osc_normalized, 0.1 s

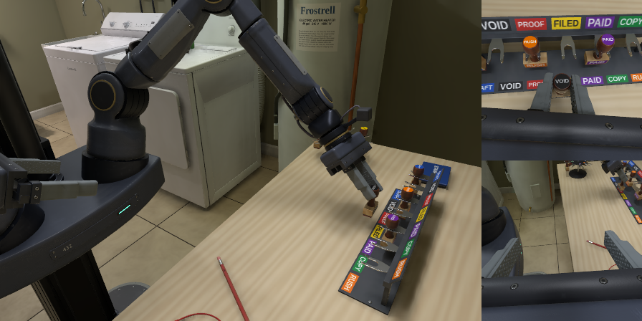R 293 -79 267, 12 88 -45, 99 -11 5, 110. L 642 350 94, 70 -15 -70, -21 -98 0, 22. Camera 745 -271 512, -50 71 -49, 83 55 -6

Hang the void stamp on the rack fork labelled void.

[0.000, 0.000, 0.000, 0.000, 0.000, 0.000, -1.00, 0.008, 0.138, 0.000, 0.000, 0.000, 0.000, 1.00]
